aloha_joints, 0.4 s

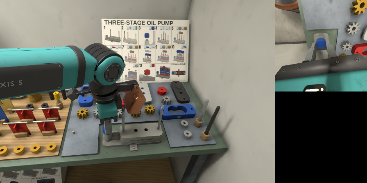R joints 2 -10 114 0 76 25, 545 -15 68, 0 1 -100, 45 89 0, 30. Camera 337 -333 512, 57 53 -63, 71 -70 5
[0.035, -0.176, 1.997, 0.006, 1.319, 0.428, 0.28]

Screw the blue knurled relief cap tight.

[0.034, -0.178, 1.999, 0.005, 1.315, 1.389, 0.19]
